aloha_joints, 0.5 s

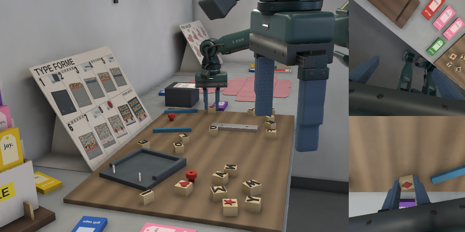R joints 89 78 -108 54 -79 75 -111, 387 -667 38, -1 0 -100, 100 -6 -1, 27. L joints -21 125 40 118 126 -86 56, 353 270 289, 0 0 -100, 18 -98 0, 110. Torso joints 376. Base. Camera 454 699 430, 5 -95 -30, -100 -4 -3
[-0.364, 2.188, 0.703, 2.065, 2.194, -1.506, 0.980, 1.00, 1.555, 1.356, -1.893, 0.951, -1.378, 1.309, -1.941, 0.25, 0.376, 0.000, 0.000, 0.000]

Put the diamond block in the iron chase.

[-0.365, 2.188, 0.703, 2.064, 2.194, -1.506, 0.979, 1.00, 1.644, 1.383, -1.851, 1.026, -1.454, 1.414, -1.906, 0.16, 0.376, 0.000, 0.000, 0.000]
